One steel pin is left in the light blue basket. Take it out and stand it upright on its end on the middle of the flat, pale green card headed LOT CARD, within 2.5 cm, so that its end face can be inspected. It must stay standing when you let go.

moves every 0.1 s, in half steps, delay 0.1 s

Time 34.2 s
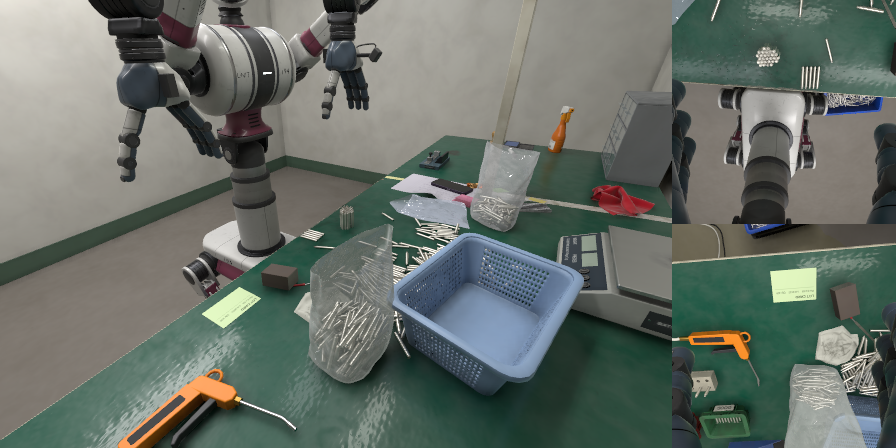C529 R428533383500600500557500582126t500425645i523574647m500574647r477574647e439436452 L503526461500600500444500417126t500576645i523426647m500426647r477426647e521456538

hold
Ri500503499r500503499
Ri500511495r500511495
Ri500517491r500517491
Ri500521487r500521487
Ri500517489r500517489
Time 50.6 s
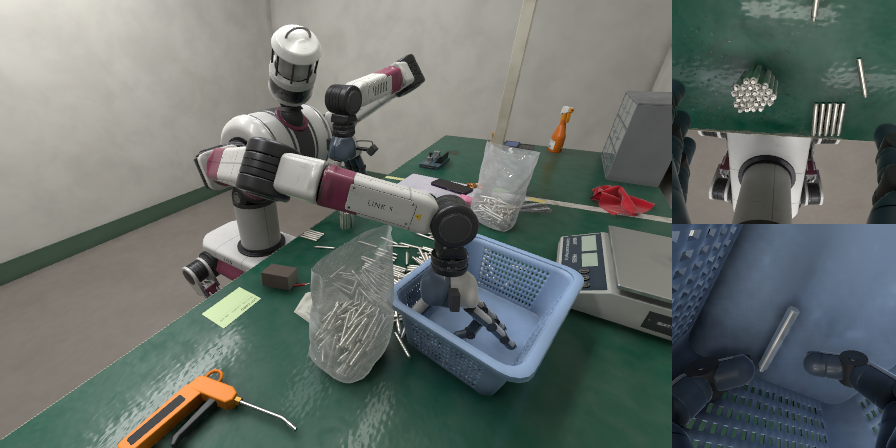C529 R546613353506599484599492487030t500473628i523602629m500520631r477602629e468541385 L503580462500600500444500417126t500576645i523426647m500426647r477426647e553514523

R495516497
R495516497500502500500t500503500
R496510495496504502500t500503500
R496504495493508503500t500504499
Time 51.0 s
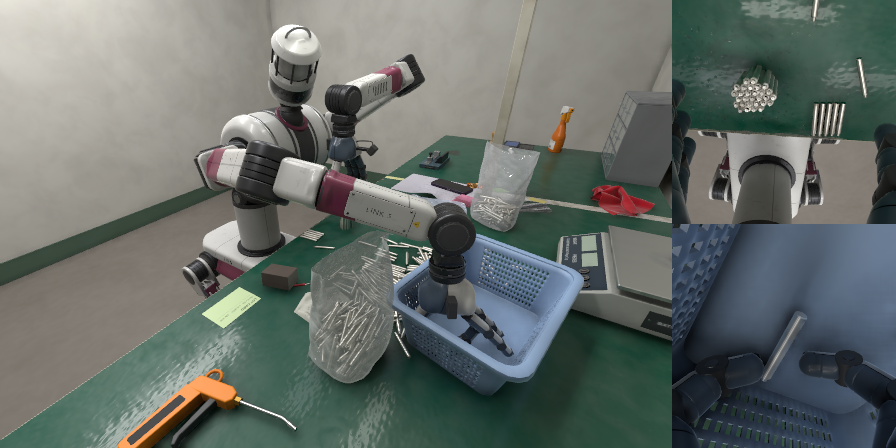C529 R545617352505599484599493486022t500478629i523602629m500517630r477602629e468542384 L503580462500600500444500417126t500576645i523426647m500426647r477426647e553514523

R495500497493510503500t500501498i500499501m500496498r500499501
R495502497495508504500t500504497i500494505m500491496r500494505e503504502
R498504496496506502500t500506497m500488494
R499506497t500501501i500502498m500503502r500502499
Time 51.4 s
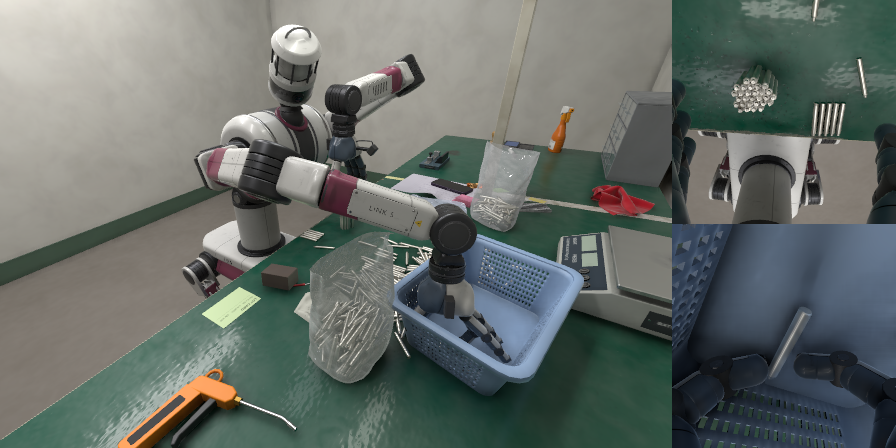C529 R544617351501598479598494480013t500481627i523599632m500512628r477599632e469542385 L503580462500600500444500417126t500576645i523426647m500426647r477426647e553514523

Rt500499502
hold
Rt500497502
Rt500497502
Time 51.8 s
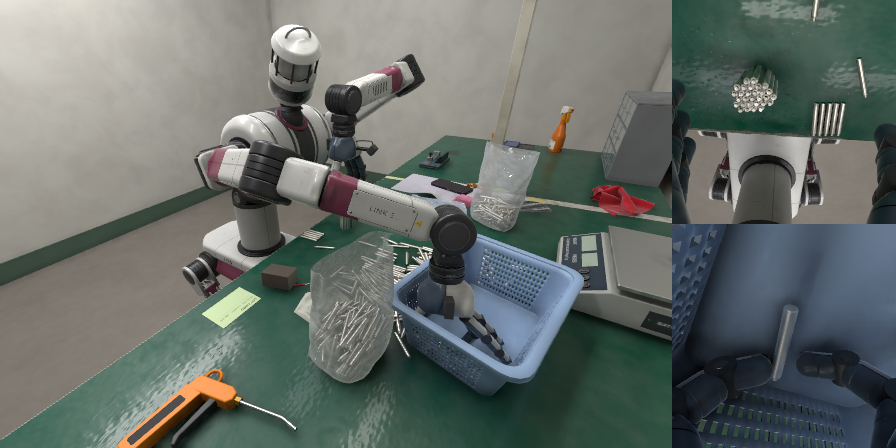C529 R544617351501598479598494479015t500483628i523602629m500516631r477602630e469542385 L503580462500600500444500417126t500576645i523426647m500426647r477426647e553514523

Rt500496503
hold
hold
hold
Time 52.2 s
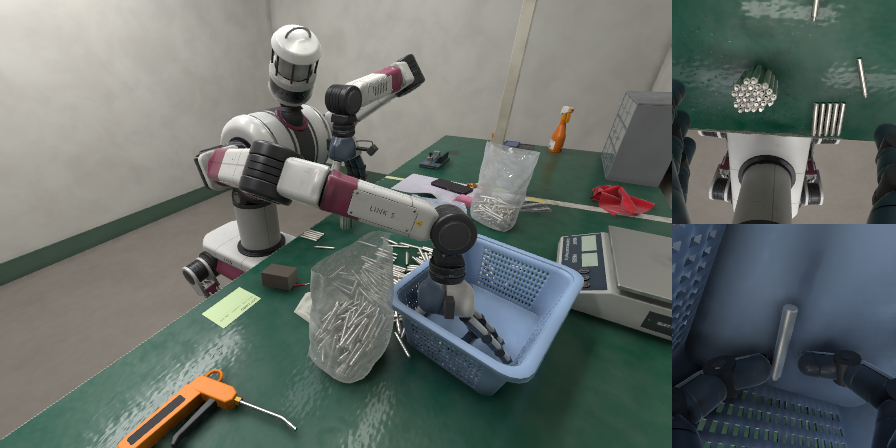C529 R544617351501598479598494479017t500482628i523603629m500517631r477602629e469542385 L503580462500600500444500417126t500576645i523426647m500426647r477426647e553514523

R500504500t500496503
hold
Rt500504501m500495500
hold
Rt500505500m500495500
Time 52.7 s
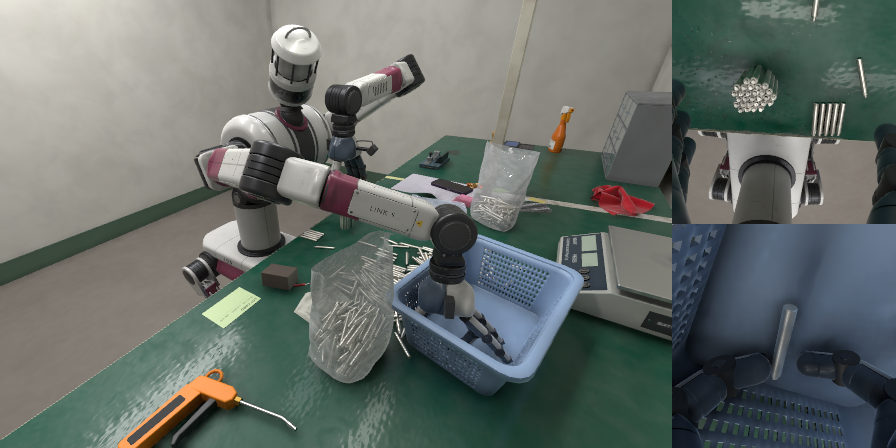C529 R544617351501598479598494479014t500483629i523603629m500515631r477602629e469542385 L503580462500600500444500417126t500576645i523426647m500426647r477426647e553514523

Rt500504500m500495500
Rt500503500m500495500
Rm500495500
Rt500503501m500500499
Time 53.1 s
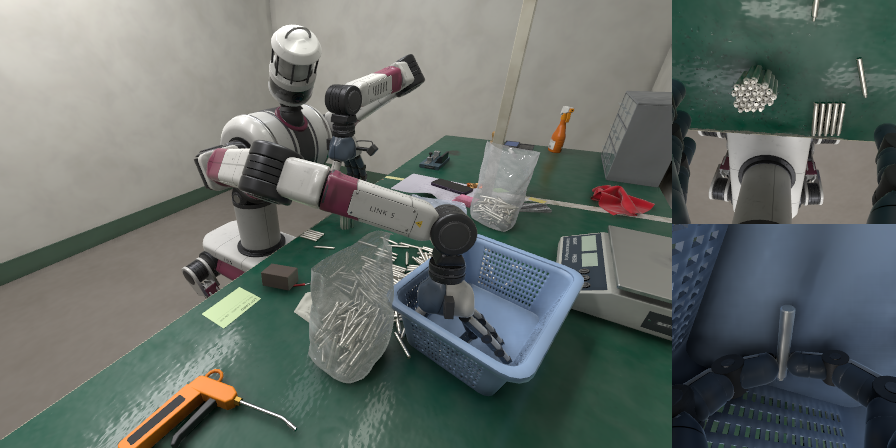C529 R544617351501598479598494479004t500487629i523603629m500509631r477602629e469542385 L503580462500600500444500417126t500576645i523426647m500426647r477426647e553514523

Rt500500499i500499501m500497498r500499501
Rt500501498i500495504m500495496r500494505
Ri500494505m500494497
Rt500502499i500494505m500495498r500494505
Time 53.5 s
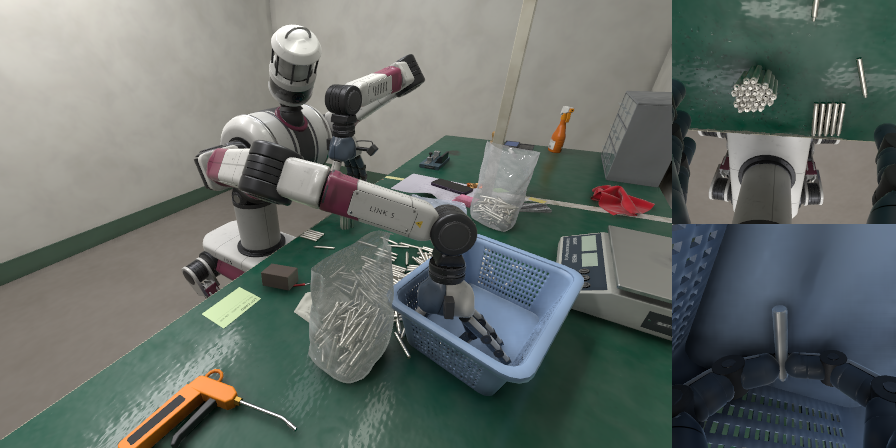C529 R544617351501598479598494479003t500488628i523600631m500508630r477599632e469542385 L503580462500600500444500417126t500576645i523426647m500426647r477426647e553514523

Ri500494505r500494505
Ri500494505r500493505
Ri500494505
hold
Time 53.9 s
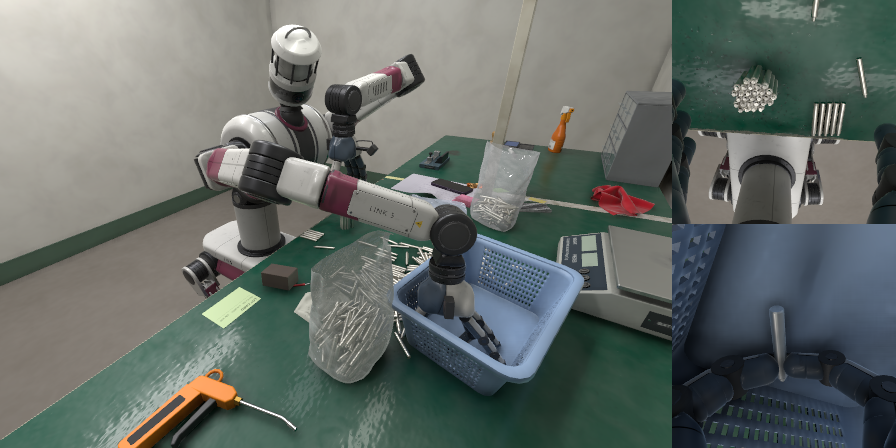C529 R544617351502598479598494479003t500487628i523597634m500507630r477592638e469542385 L503580462500600500444500417126t500576645i523426647m500426647r477426647e553514523

R500502500t500503499i500494505r500496502
R500500500r500496503
R502498501503498502500i500495504r500495503
R504500505510494499500
R509502508515492498500r500500499
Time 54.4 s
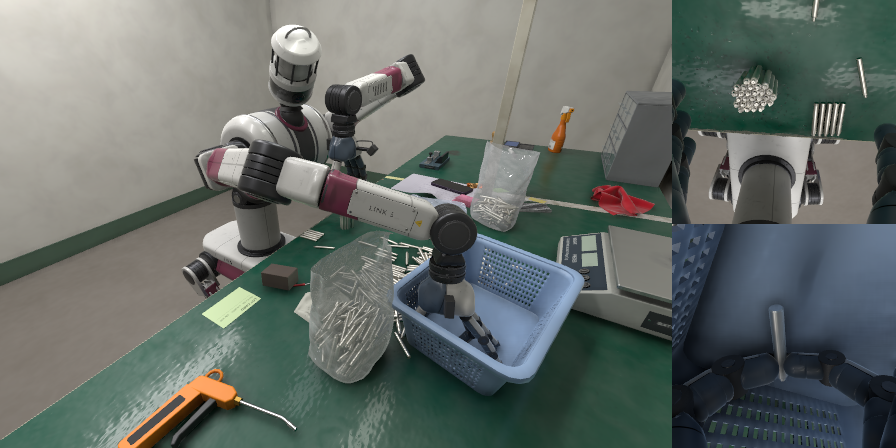C529 R544617351502598480598494480002t500488628i523594636m500507630r477587641e469542385 L503580462500600500444500417126t500576645i523426647m500426647r477426647e553514523

R510500506518492497500r500499500
R512500508518492497500
R512500508518492497500t500502499i500499500m500497499
R510500506515494498500i500501499r500501500
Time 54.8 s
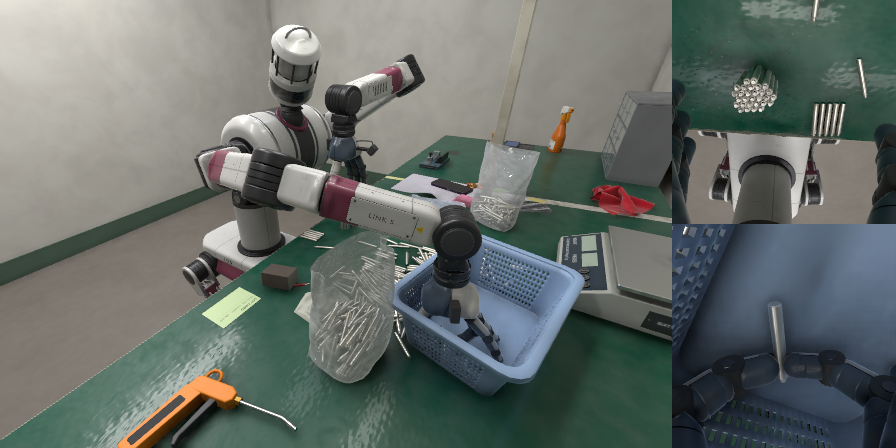C529 R546617353505600492599494485002t500488628i523592638m500507630r477585642e470546385 L503580462500600500444500417126t500576645i523426647m500426647r477426647e553514523

Rr500502499
Ri500499501r500502499
hold
R500502500i500499501r500501499
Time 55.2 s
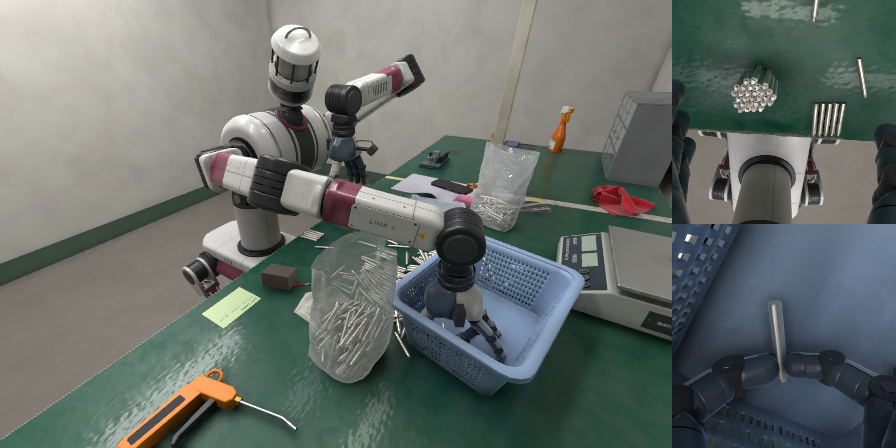C529 R548616354507600499599493487002t500488628i523592637m500507631r477586641e472548386 L503580462500600500444500417126t500576645i523426647m500426647r477426647e553514523

Ri500502498r500502499
Ri500504497
Rr500502499
Rm500498499r500502499
R500496500i500504497r500502498
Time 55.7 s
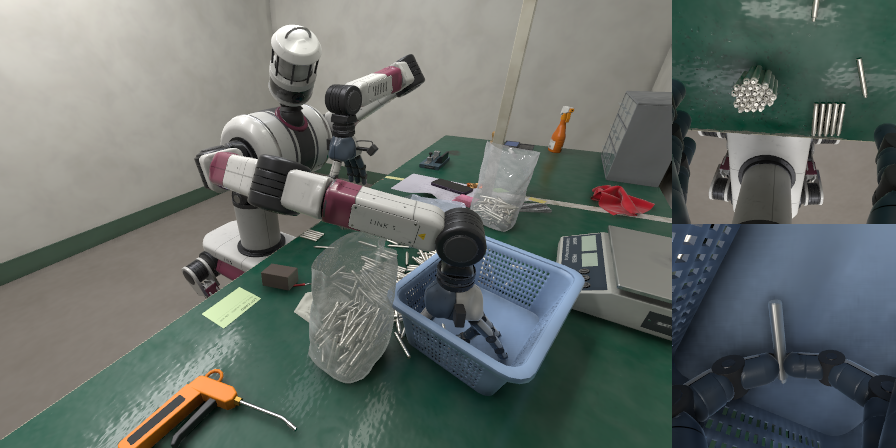C529 R548617354506600499599494487002t500488628i523592638m500507631r477589640e472548386 L503580462500600500444500417126t500576645i523426647m500426647r477426647e553514523

R500492500t500501500i500504497m500499500r500503498
R500490500i500504496r500504497
R500490500i500504497r500504497
R500490500r500504497
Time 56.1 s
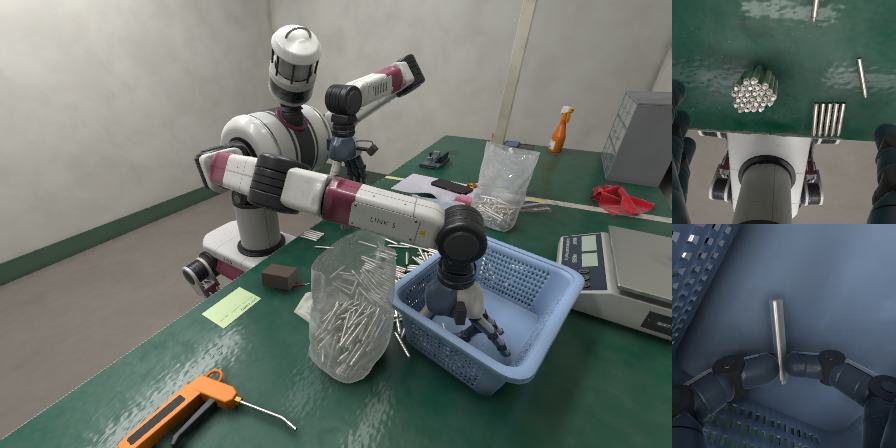C529 R548615354506600499599494487002t500488629i523595636m500508631r477593637e472547386 L503580462500600500444500417126t500576645i523426647m500426647r477426647e553514523

R500490500i500504497
R500490500i500503497r500503498
R500490500
R500490500i500502498r500502498
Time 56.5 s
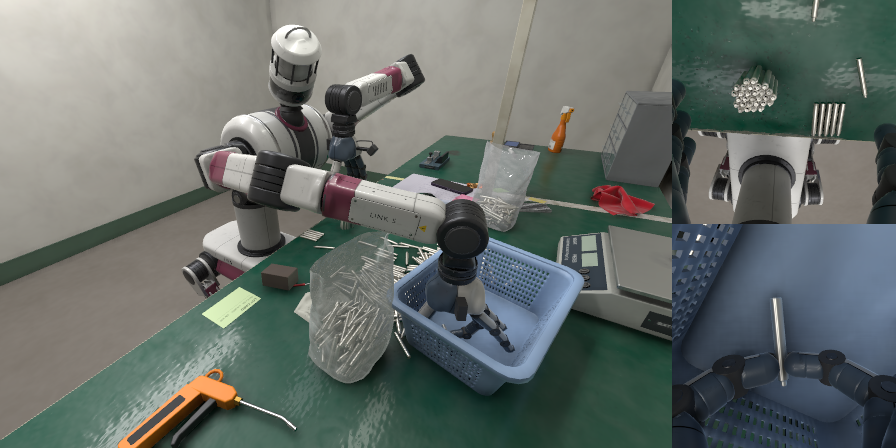C529 R548613354506600499599494487002t500488629i523598634m500508631r477596634e472546386 L503580462500600500444500417126t500576645i523426647m500426647r477426647e553514523

R500492500501498498500
R500494500
R500498500500500500500r500501499
hold
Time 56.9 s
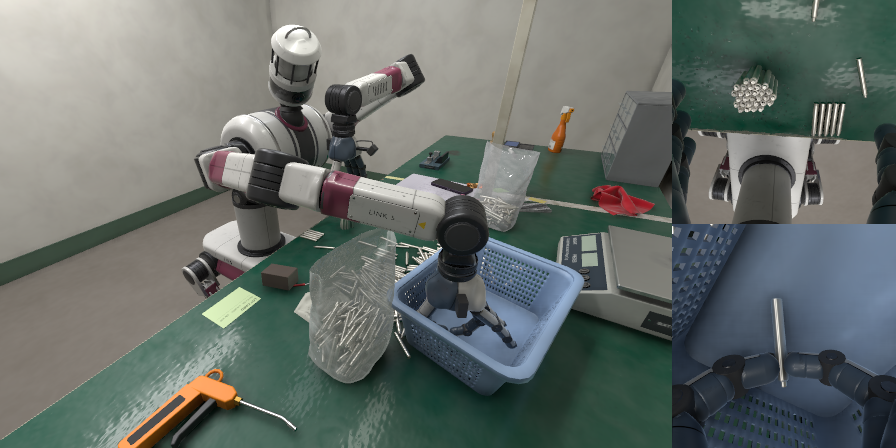C529 R548611354507600500599493488002t500488629i523596635m500508631r477598633e471545386 L503580462500600500444500417126t500576645i523426647m500426647r477426647e553514523

Rr500501500
Rm500498499
Rt500502499i500502498m500497498r500498502
Ri500501499
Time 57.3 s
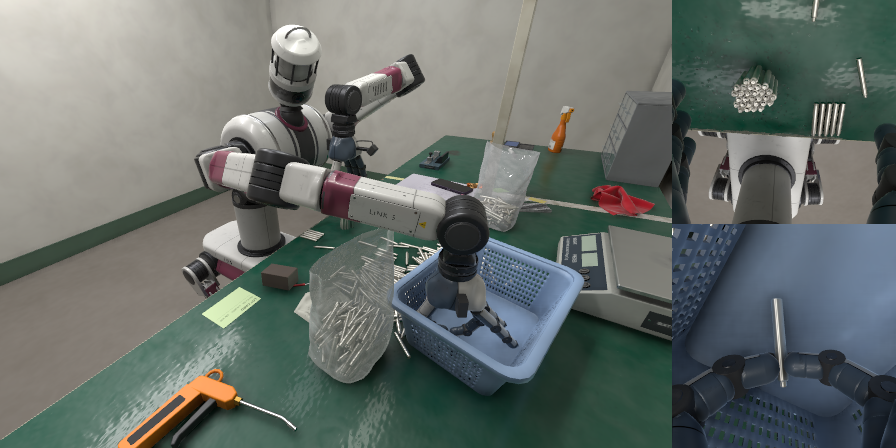C529 R548611354507600499599493487002t500488629i523596634m500508631r477599632e471545386 L503580462500600500444500417126t500576645i523426647m500426647r477426647e553514523

hold
Ri500501499r500497502
Rr500497502
Rr500497502
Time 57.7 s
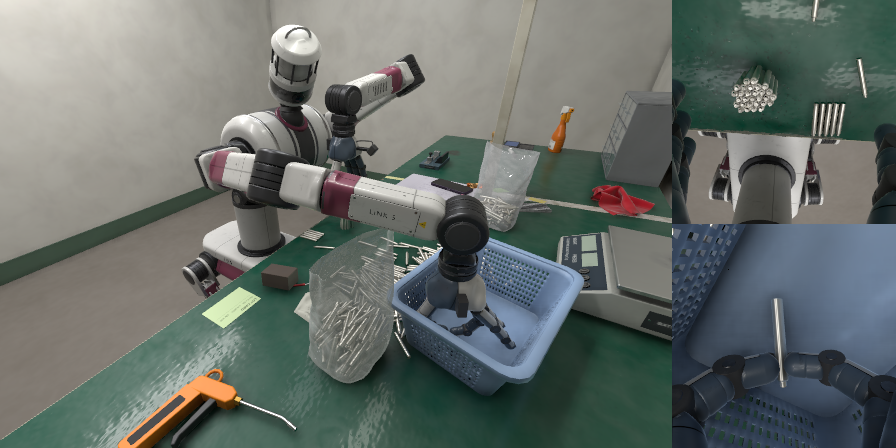C529 R548611354507600499599493487002t500488629i523594637m500508631r477595635e471545386 L503580462500600500444500417126t500576645i523426647m500426647r477426647e553514523

Rr500496502
hold
hold
hold
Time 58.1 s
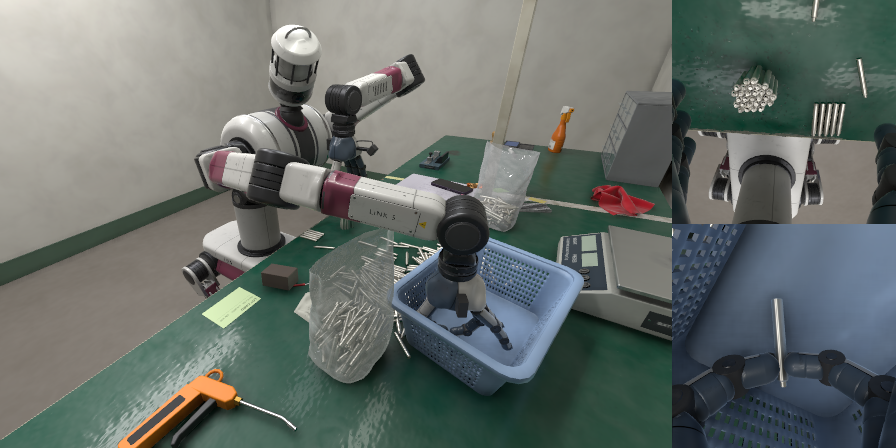C529 R548611354507600499599493487002t500488629i523593637m500508631r477591638e471545386 L503580462500600500444500417126t500576645i523426647m500426647r477426647e553514523

hold
hold
hold
R500488500
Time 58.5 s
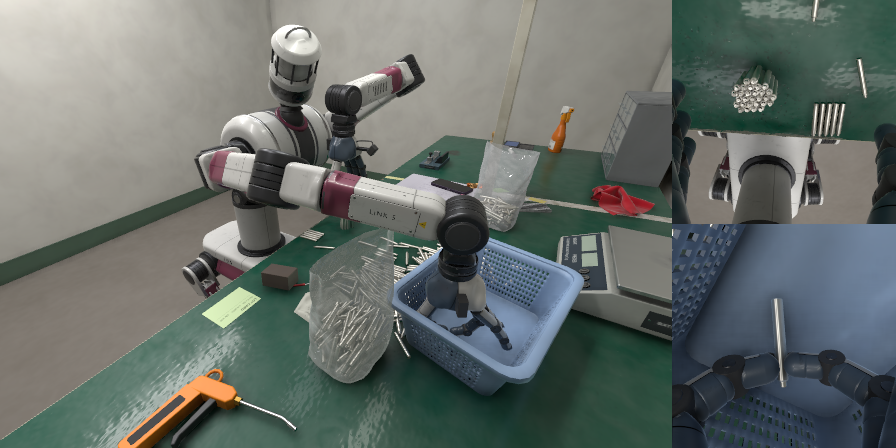C529 R548611354507600499599493487002t500488629i523593637m500508631r477591638e471545386 L503580462500600500444500417126t500576645i523426647m500426647r477426647e553514523

R500478500
R500482500
hold
hold
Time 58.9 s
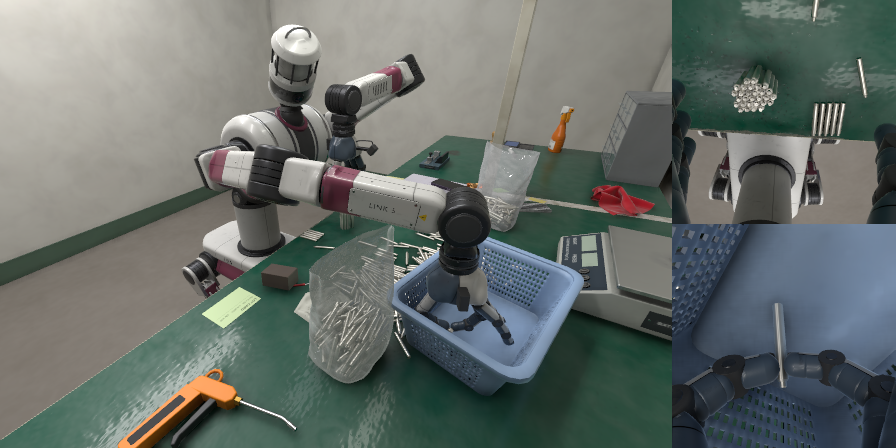C529 R548608354507600499599493487002t500488629i523593637m500508631r477591638e471544386 L503580462500600500444500417126t500576645i523426647m500426647r477426647e553514523

hold
hold
R503500507
R507504512
R509506513
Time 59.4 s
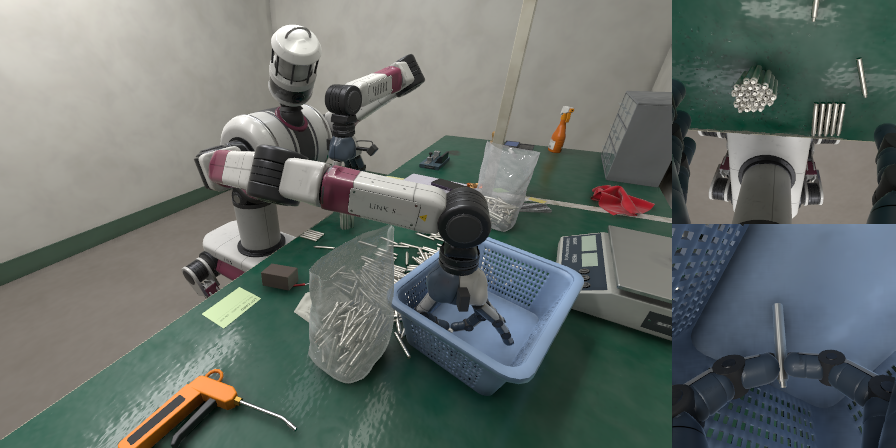C529 R548608354507600499599493487002t500488629i523593637m500508631r477591638e471544387 L503580462500600500444500417126t500576645i523426647m500426647r477426647e553514523

R506508509
R503510499
R500514493
R498516492
